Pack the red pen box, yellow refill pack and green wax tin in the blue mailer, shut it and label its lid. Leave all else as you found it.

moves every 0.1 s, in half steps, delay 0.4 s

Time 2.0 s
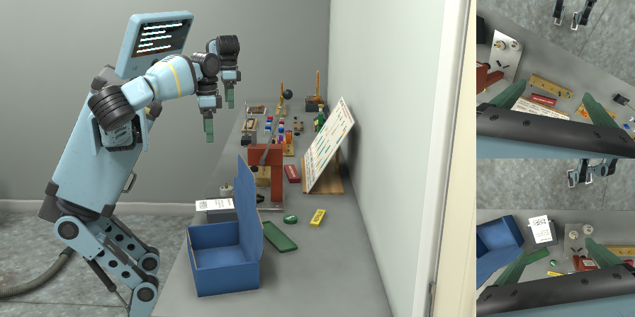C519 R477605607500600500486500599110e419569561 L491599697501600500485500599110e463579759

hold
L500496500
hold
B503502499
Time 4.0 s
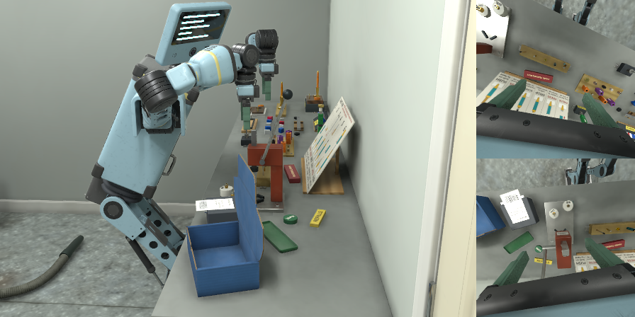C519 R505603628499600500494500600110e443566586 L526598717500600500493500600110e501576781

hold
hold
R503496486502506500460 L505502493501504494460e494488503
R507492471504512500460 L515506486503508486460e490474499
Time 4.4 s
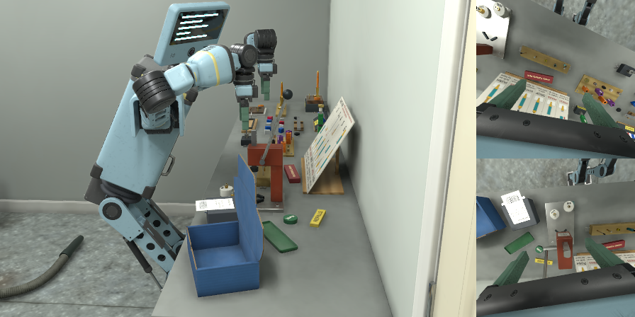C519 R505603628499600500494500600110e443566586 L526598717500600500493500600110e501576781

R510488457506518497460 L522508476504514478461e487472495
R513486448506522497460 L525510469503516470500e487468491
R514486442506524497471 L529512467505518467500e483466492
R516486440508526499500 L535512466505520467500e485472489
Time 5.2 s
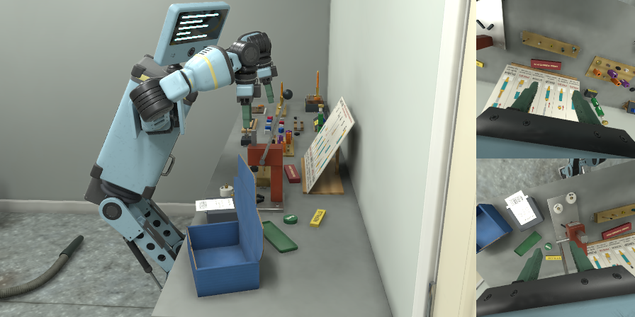C519 R508599613502600507516493599053e441573583 L533601708528596502509496599067e497567778

R521506454506528501500 L538512460501522470500e507518487
R524512457506528501500 L540512460501522470500
R524514461508528501500 L540508460501524468500
R525520465508528503500 L538510458501524470500
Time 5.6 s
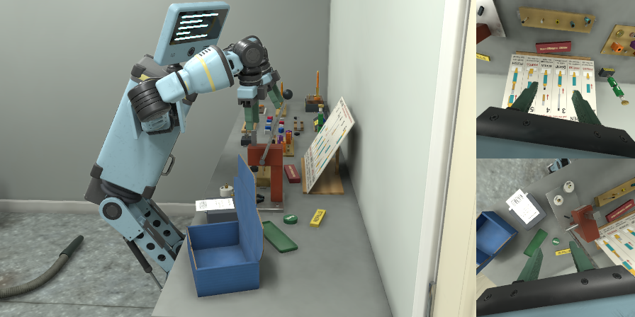C519 R513598600504599513538487591053e439572583 L542604699552586496525489596067e497568775

R527528469506528503500 L536510456501524470500
R529532473507528505500 L536510456499526470500
R530540481507528505500 L534508456499526472500
R531546487507528505500 L532508457499526472500
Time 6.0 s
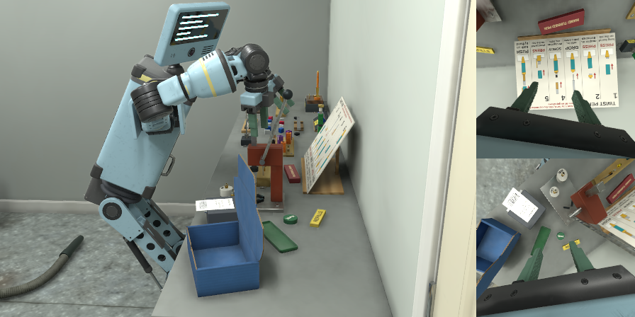C519 R517601592505598517555483582053e442573583 L549606691566574487537482591067e498571773

R531552491507528505500 L530508457499526472500
R534554495505528506500 L528506457497526472500e506516495
R534554499505528506500 L524506457497528472500
R534554501505528506500 L522504460499528472500
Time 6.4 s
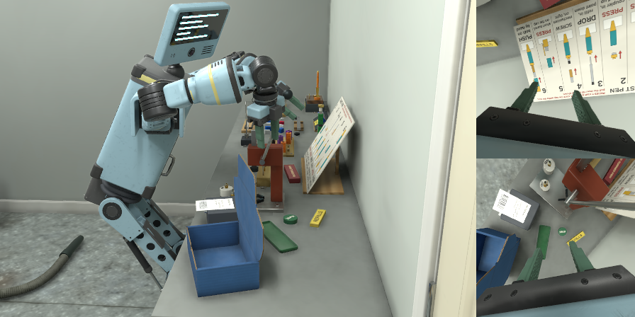C519 R524610588505598521571482568053e446573583 L557608681577558473549473583067e499575771

R534556503507528507500 L520502462499526474500
R534554503505526508500 L516500462497526474500
R535552505505528506500 L514498464497528474500
R535548506505528506500 L513498469499526474500
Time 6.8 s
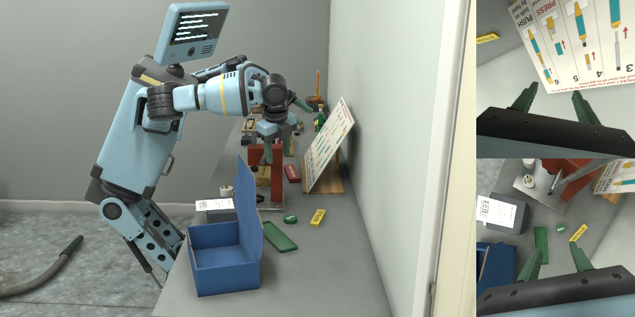C519 R531622587505597523585483550053e451574584 L562609672580541457558463573067e501580770

R533546509505528506500 L509496471501526472500
R533542509505528506500 L507494473501526472500
R533538509505528506500 L506494477501526474500e506526503
R533536507505528506500 L504494481502524476500e505524506
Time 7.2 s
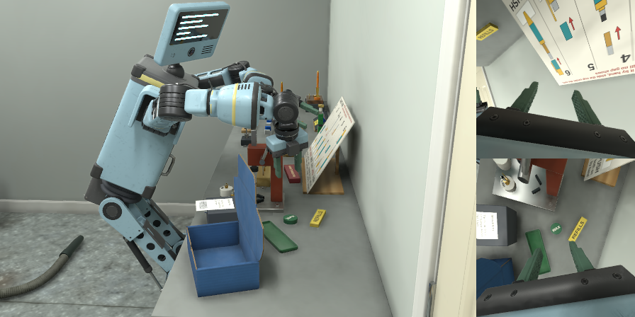C519 R539634588505596526595487529053e459574587 L565609663576523439563451560067e502586770

R533534509507528505500 L500496484504522476500
R533530511506528503500 L499494486503522474500
R531534509505528506500 L497500488503524474500
R533528509505528506500 L499496492505524473500
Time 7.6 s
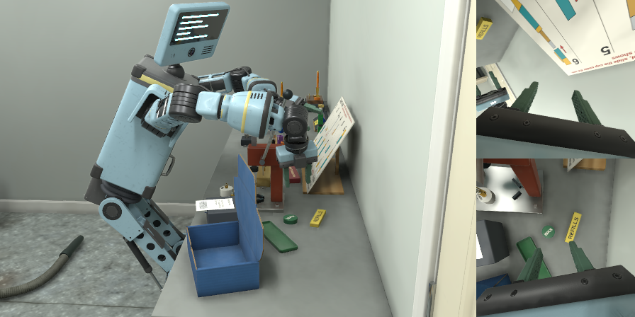C519 R545642589506596528599491510053e467576590 L566608659568512428563439549067e504592771

R531526513505528506500 L495498494507522473500
R531526513504528504500 L493498495509522471500
R529524511504526504500 L491502495509522473500
R527520509504522504500 L490502497510522475500
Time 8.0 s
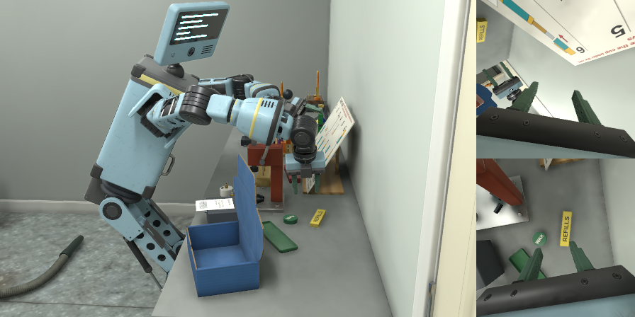C519 R552649591509595530599495489053e474578593 L566607657556502417556426536067e505600772

R521516508504518504500 L488504501510520475500
R515512507504514502500 L488504503511520473500
R508506503 L486506503511520473500
R502502502500502500500 L486508503513520473500
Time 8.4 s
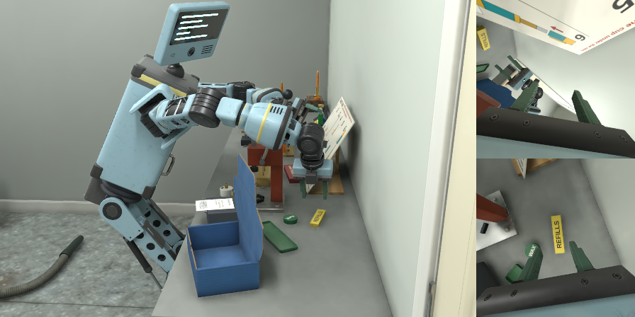C519 R558654593511594531595498470053e480581596 L564607656542498409544413523067e505608773

R500500500 L484508506513520473500
L485508508513520473500
L485510508515520470500
L485512510517520470500
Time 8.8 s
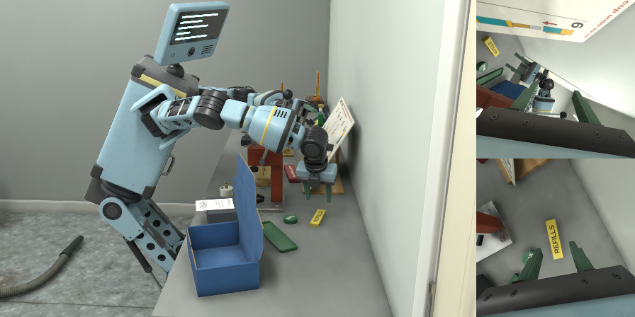C519 R560655594513594532593500464053e482582597 L562608657528499404528404509067e505613773

L483512510517520472500
L483512512515518472500
L483514512515518472500
L485514512517518474500
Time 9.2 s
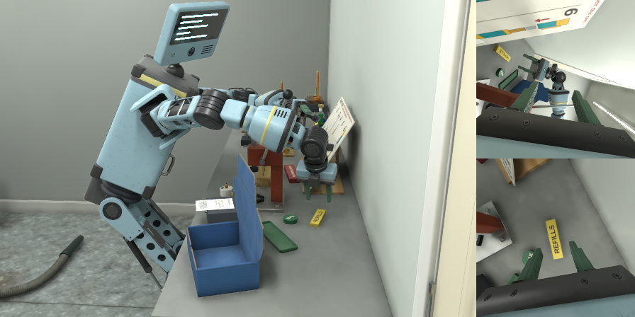C519 R560655594513594532593500464053e482582597 L558611658514506401506400495067e505613773

L491510507511512485500
hold
hold
hold
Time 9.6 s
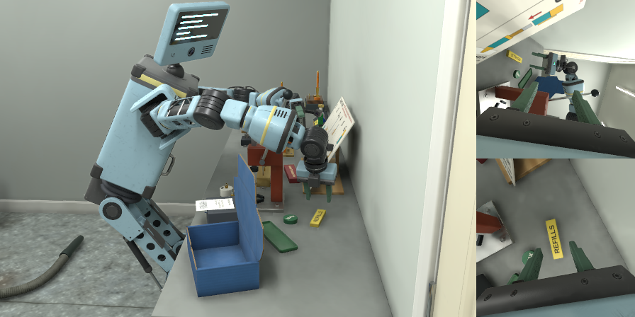C519 R560655594513594532593500464053e482582597 L555613661503516401484403484067e505611774

hold
R498516502 L495506507509508489500
R497534506 L487516513516516476500
R497552512 L486520516519518472500
R502562516500502500500 L488522517519518474500
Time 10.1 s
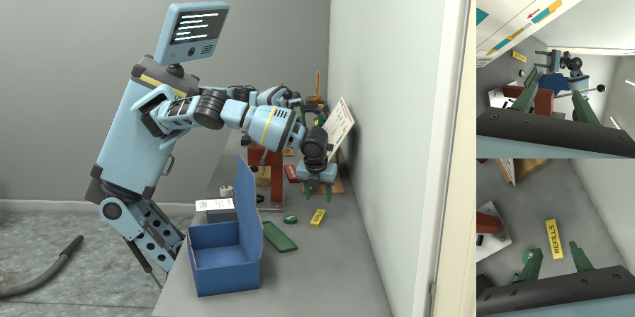C519 R560655594513594532593500464053e482582597 L555614661501517401482403483067e505611774

R504556516 L488522519519520474500
R503540512 L488526521521520474500
R503528510 L488526521522518476500
R503524510500500500470 L490526523522518476500
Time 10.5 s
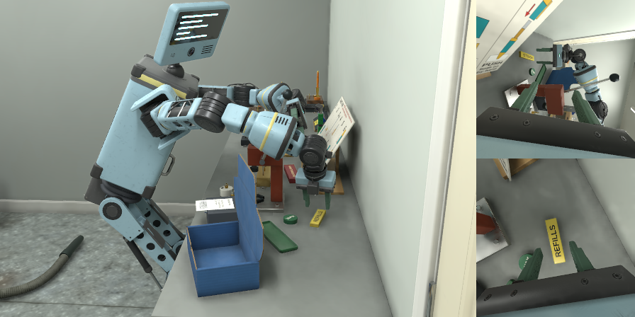C519 R560665596513594532593500463053e483586597 L552618664494530405462411475067e505608774

R503514506 L490528525522520476500
L492528525522520476500
L495530527522520478500
R500500498500500500493 L495532529524520477500
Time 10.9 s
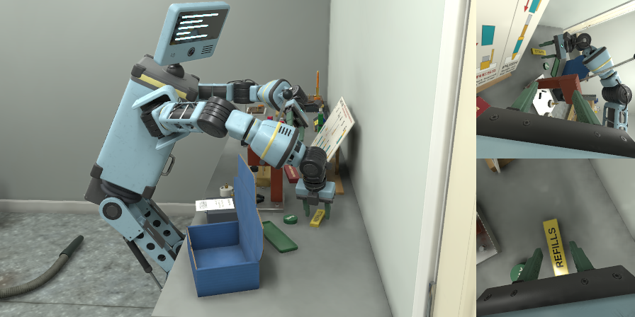C519 R560673599513594532593500463046e486589598 L549624669488546412442425468067e505604774

L497532530524518477500
R500500500 L497532532524518477500
R500500502500500500506 L499534534524520479500
L499534534526520479500
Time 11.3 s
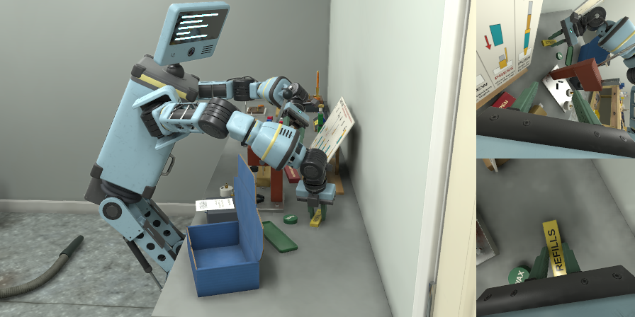C519 R561673599513594532593500463026e486589598 L548630675486562423425442467067e505601774

R500500500 L500536536526520479500
L502534538526520481500
L504534540526520481500
R500498498 L506534540528520481500
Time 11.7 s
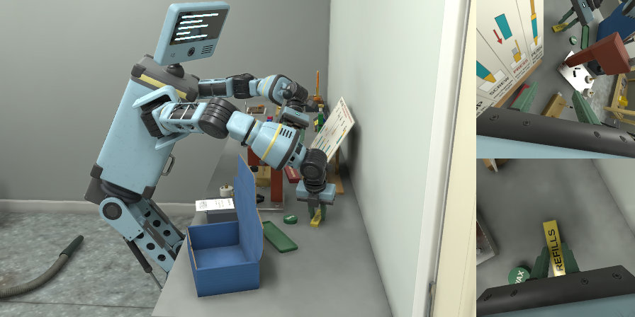C519 R561673599513594532593500463024e486589599 L548637682487577437413461470067e505597774

R497482494 L506534542528518483500
R495462486 L506534542528518483500
R492440479 L506534544528520483500
R489428475 L506532542529520485500
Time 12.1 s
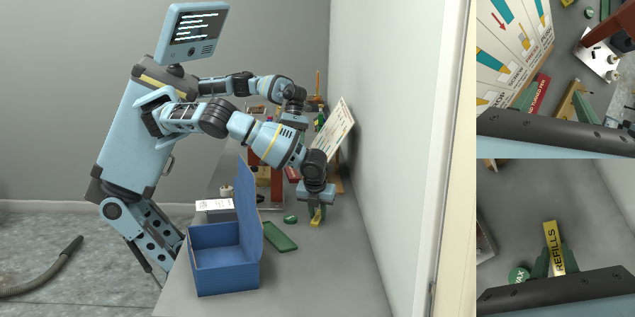C519 R561673599513594532593500463024e486589598 L549645690491589456404480478067e505595773

R490436479 L505522534523514488500
R492456485 L504516522515510492500
R497478492 L503508512
hold
